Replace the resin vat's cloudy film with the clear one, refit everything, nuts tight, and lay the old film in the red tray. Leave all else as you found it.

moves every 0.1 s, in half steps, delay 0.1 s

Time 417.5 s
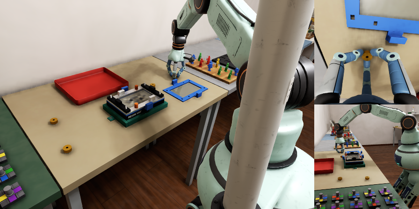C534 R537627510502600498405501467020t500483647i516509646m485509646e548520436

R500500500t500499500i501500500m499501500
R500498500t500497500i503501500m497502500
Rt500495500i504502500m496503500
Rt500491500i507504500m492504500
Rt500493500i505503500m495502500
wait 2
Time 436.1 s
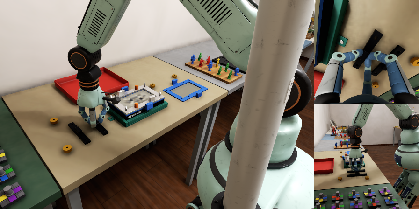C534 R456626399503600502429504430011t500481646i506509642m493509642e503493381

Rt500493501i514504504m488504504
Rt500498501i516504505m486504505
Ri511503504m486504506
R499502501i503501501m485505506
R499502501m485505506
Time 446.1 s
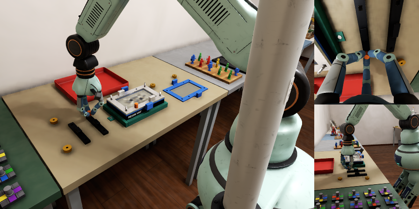C534 R449622408499600499401498488007t500489645i510506646m490506646e504494385

hold
Rt500513493i481490488m519489488
Rt500499500i499500500m500499500
Rt500498500i502501500m498501500
Rt500496500i503502500m497502500
Rt500493500i506504499m493504499
R500500500t500492501i507504500m493505500
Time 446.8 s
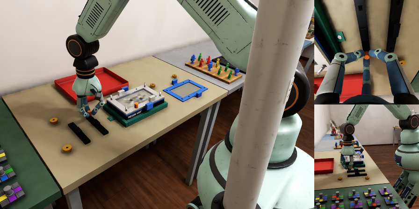C534 R449622408499600499401498488014t500485646i513508646m487507647e504494386

Rt500496501i505503500m496503500
hold
hold
hold
R500498500i500499500
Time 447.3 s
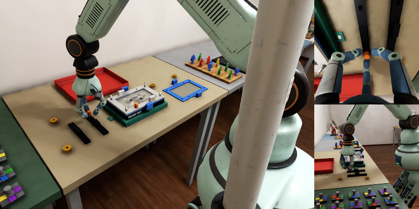C534 R449622408499600499401499488026t500480647i519511646m482511647e504494385

hold
hold
hold
hold
R500488500
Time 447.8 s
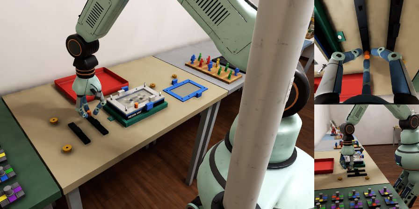C534 R449622408499600499401499488026t500479647i519510646m482511647e504494385

R500474500
R503464500
R510456502500504500500
R531452505501508499500
R555452508500512497500
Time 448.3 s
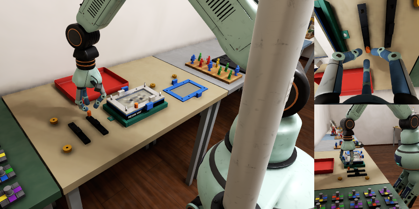C534 R451613409499600499401499490026t500480647i519510646m482511647e508490384

R576466510499514499500
R590484514499514499500t500499500
R595494514500512497500
R595498514500512497500
R590502514500514497500
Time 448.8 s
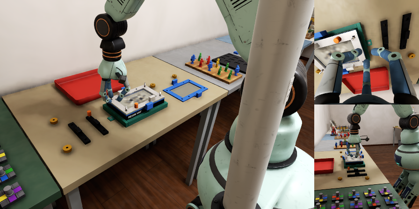C534 R473606412500600499400500502027t500479647i519510646m482511647e521478383

R583506512500512497500
R566508508499510499500
R546510507
R522506504501504499500
R507502502
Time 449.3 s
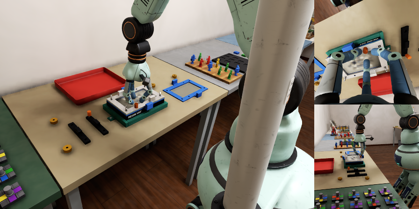C534 R491608415500600499401500511027t500479647i519510646m482511647e530473384

hold
hold
hold
hold
hold
